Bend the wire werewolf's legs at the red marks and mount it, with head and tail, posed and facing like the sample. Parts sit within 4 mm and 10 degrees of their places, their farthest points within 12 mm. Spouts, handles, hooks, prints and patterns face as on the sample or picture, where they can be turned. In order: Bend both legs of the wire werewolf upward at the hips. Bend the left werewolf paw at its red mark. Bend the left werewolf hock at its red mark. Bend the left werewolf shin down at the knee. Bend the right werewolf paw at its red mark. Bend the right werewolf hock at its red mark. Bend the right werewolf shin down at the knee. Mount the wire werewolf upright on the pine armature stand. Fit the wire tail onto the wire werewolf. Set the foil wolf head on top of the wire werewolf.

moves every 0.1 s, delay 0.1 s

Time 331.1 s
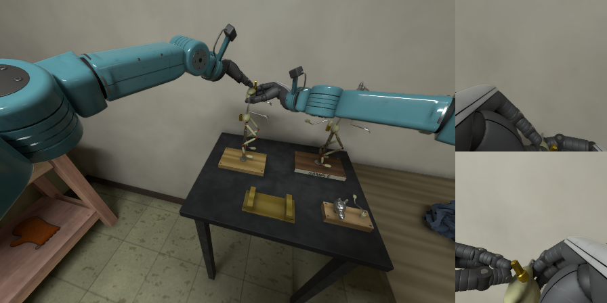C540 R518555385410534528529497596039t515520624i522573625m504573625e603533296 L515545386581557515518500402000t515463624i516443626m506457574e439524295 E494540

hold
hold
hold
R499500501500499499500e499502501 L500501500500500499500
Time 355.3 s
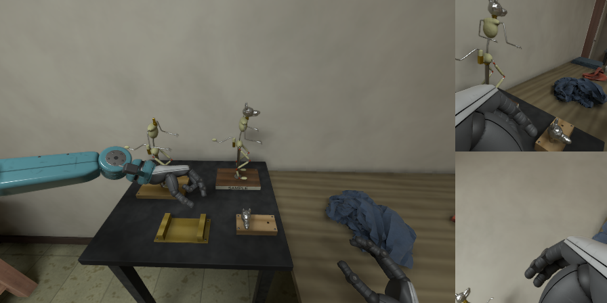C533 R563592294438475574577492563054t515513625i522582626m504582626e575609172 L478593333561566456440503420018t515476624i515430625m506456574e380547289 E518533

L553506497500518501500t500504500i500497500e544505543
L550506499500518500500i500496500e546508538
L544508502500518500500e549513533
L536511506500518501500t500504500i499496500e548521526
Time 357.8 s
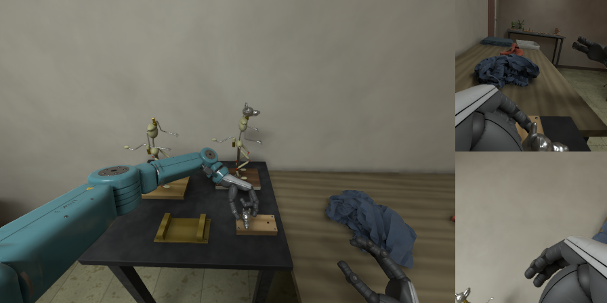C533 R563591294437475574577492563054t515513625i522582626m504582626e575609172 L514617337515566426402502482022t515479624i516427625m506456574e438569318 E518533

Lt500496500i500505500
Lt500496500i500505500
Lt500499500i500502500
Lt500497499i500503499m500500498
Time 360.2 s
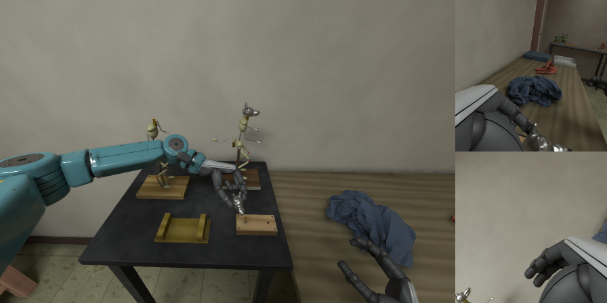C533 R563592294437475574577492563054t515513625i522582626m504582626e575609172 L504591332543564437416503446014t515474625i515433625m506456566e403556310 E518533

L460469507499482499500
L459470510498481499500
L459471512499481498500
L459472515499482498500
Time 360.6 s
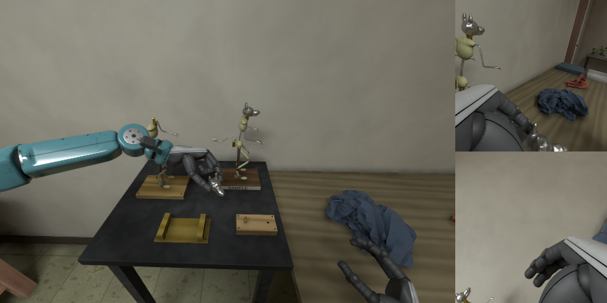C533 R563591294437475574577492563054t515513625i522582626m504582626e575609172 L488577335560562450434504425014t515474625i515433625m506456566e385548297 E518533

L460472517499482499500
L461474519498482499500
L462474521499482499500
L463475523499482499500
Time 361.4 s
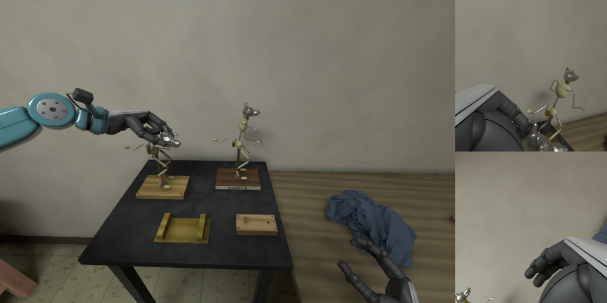C533 R563591294437475574577492563054t515513625i522582626m504582626e575609172 L456555354580559489484503401014t515474625i515433625m506456566e373544277 E518533

L468479532499482498500
L472481532499483499500
L476484532500485500500
L484491532500490500500
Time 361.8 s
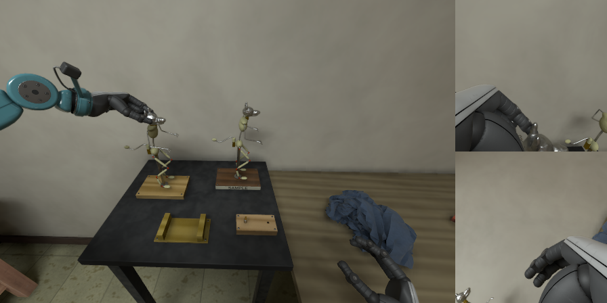C533 R563591294437475574577492563054t515513625i522582626m504582626e575609172 L442546368582556510511501401014t515474625i515433625m506456566e373543278 E518533

L491497530500494500500
L497504522
L499507511
L500505504
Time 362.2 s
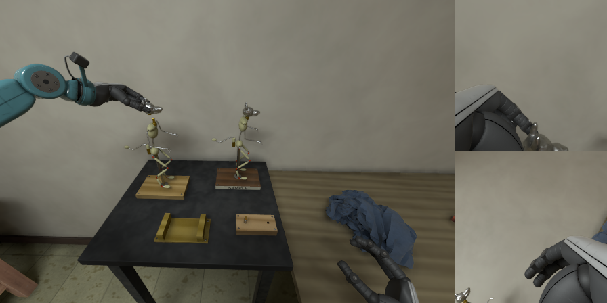C533 R563591294437475574577492563054t515513625i522582626m504582626e575609172 L437543380581556518521501402014t515474625i515433625m506456566e377542284 E518533

hold
hold
hold
L502502499500499502500e499496500
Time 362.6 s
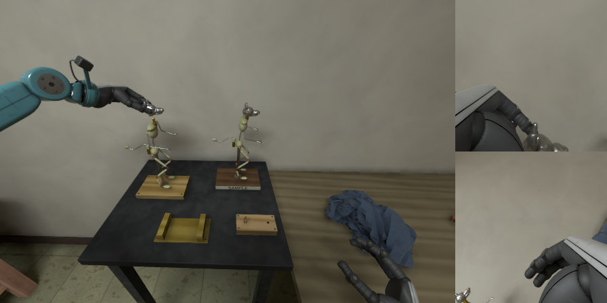C533 R563591294437475574577492563054t515513625i522582626m504582626e575609172 L437545382580557518521501402014t515474625i515433625m506456566e377542285 E518533

L505503499500499504500
L504504499
L502507500
L500507500
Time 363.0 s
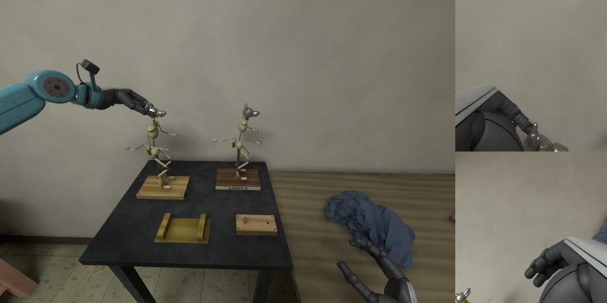C533 R563592294437475574577492563054t515513625i522582626m504582626e575609173 L438547382578559519522502402014t515474625i515433625m506456566e377542285 E518533

L499506500
L500504500
L500502500
hold
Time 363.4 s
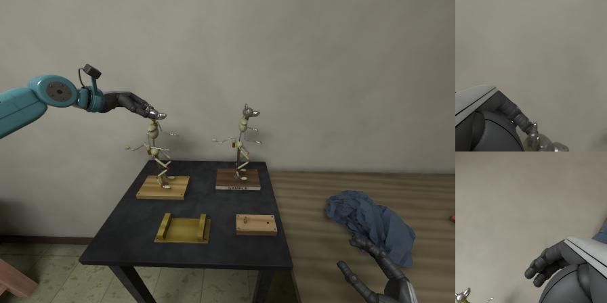C533 R563592294437475574577492563054t515513625i522582626m504582626e575609173 L438549382578559519522502402014t515474625i515433625m506456566e377542285 E518533

hold
hold
hold
L500504500499502500500
L500507500499503500500
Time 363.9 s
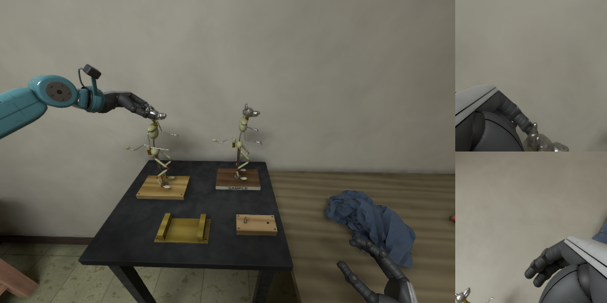C533 R563592294437475574577492563054t515513625i522582626m504582626e575609173 L438549382578559519522502402014t515474625i515433625m506456566e377542285 E518533

L499510501
L499510501500501500500
L500506500
Lt498493498i500506499
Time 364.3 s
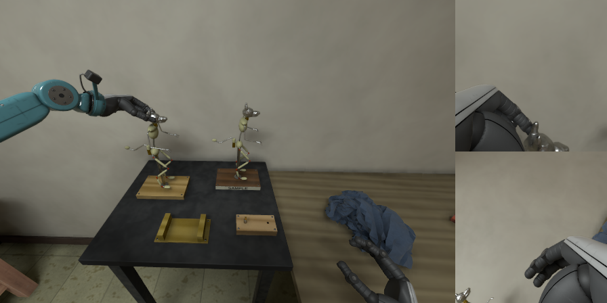C533 R563592294437475574577492563054t515513625i522582626m504582626e575609173 L438552382579559516519501402015t517474625i516433625m506456566e377543285 E518533

hold
hold
L499503500499501499500
L498502501499502499500t499495499i501505499
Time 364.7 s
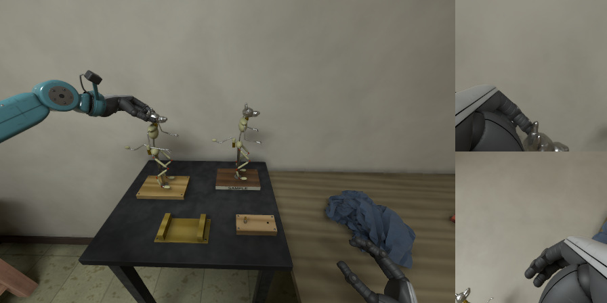C533 R563592294437475574577492563054t515513625i522582626m504582626e575609173 L438552382579559516519501402014t516474624i515433626m506456566e377543285 E518533

Lt500498500i500502500
L499501500t500501500i500499500
L500501500t500501500i500499500
L500499500t500502500i500498500
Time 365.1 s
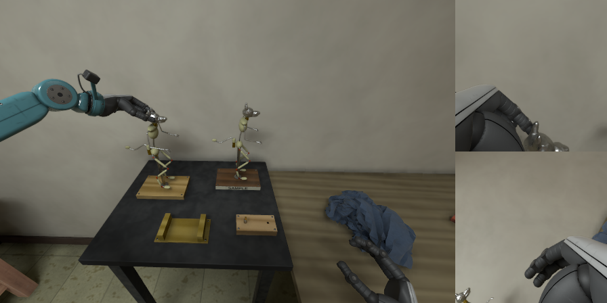C533 R563592294437475574577492563054t515513625i522582626m504582626e575609173 L438552382580558514517501401016t516475625i516432626m506456566e377543285 E518533

L498490500t500502500i500497500
L496480499t500506500i500494500m500500501
L493476496t499507500i500493500m500500505
L488479491m500500506
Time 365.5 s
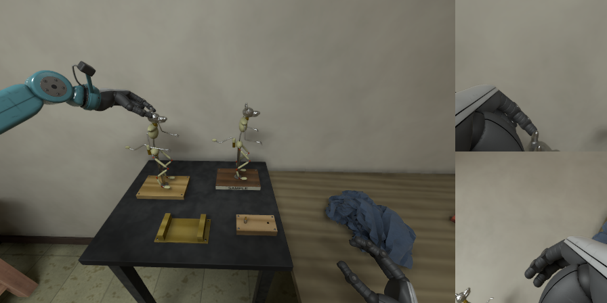C533 R563592294437475574577492563054t515513625i522582626m504582626e575609173 L437548382580559514517500401020t516478625i516428626m506456566e377542286 E518533

L477485481m500500506
L469490473
L466493470m500500502
L469494472e487505473
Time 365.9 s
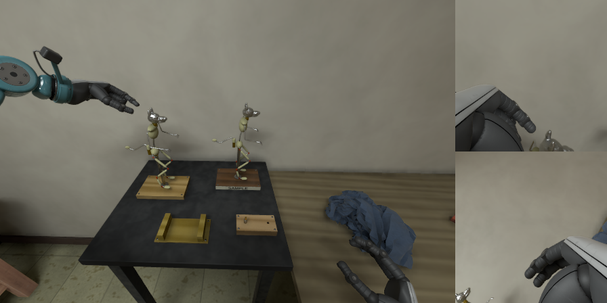C533 R563592294437475574577492563054t515513625i522582626m504582626e575609173 L428541374580559515518501402028t516483625i516423626m506456573e374542279 E518533

L478496480m500500501e492505481
L486498488e495503489
L494499494e498501494
Le500500499
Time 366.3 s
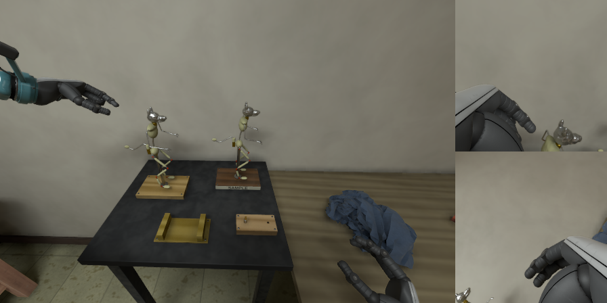C533 R563591294437475574577492563054t515513625i522582626m504582626e575609172 L418539365580558514517501402028t516483625i516423626m506456574e370543269 E518533

hold
L500500501
hold
hold
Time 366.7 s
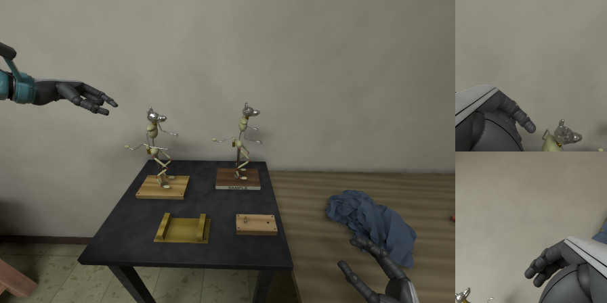C533 R563591294437475574577492563054t515513625i522582626m504582626e575609172 L417539364580558514517500401028t516483625i516423626m506456574e370543269 E518533

hold
hold
hold
hold
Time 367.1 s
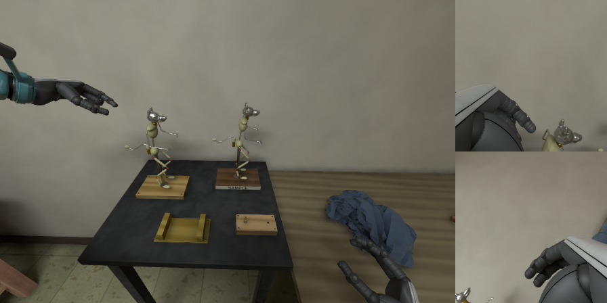C533 R563591294437475574577492563054t515513625i522582626m504582626e575609172 L417539364580559514517500401028t516483625i516423626m506456574e370543269 E518533

hold
hold
hold
hold
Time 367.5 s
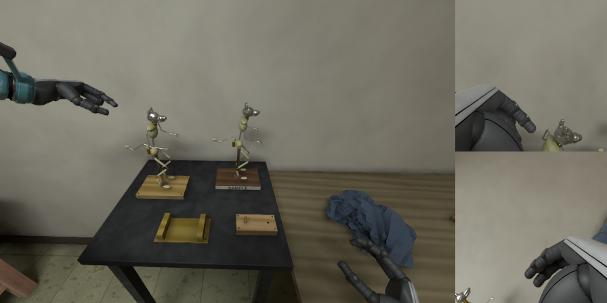C533 R563591294437475574577492563054t515513625i522582626m504582626e575609172 L417539364580559514517500401028t516483625i516423626m506456574e370543269 E518533

done
